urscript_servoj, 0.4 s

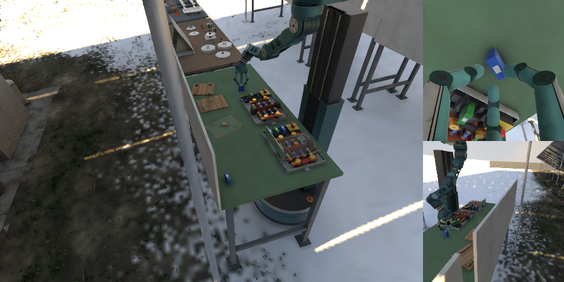R joints 86 43 36 41 -82 82, 189 -499 925, 0 0 -100, -100 -10 0, 33, tips 0 -25 153, 22 12 152, -22 12 153. Torso joints 834. Base. Camera 771 1011 1890, -14 -71 -69, -96 28 -9
servoj([1.4964, 0.7473, 0.6207, 0.7101, -1.4309, 1.4232])
rq_move(198)
set_thumb([0.000, -0.025, 0.153])
set_index([0.022, 0.012, 0.152])
set_middle([-0.022, 0.012, 0.153])
set_torso([0.834])
set_base([0.000, 0.000, 0.0000])

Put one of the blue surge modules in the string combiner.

servoj([1.4924, 0.7819, 0.5065, 0.7097, -1.3618, 1.3717])
rq_move(192)
set_thumb([0.000, -0.027, 0.153])
set_index([0.023, 0.013, 0.152])
set_middle([-0.022, 0.013, 0.153])
set_base([0.000, 0.000, 0.0006])
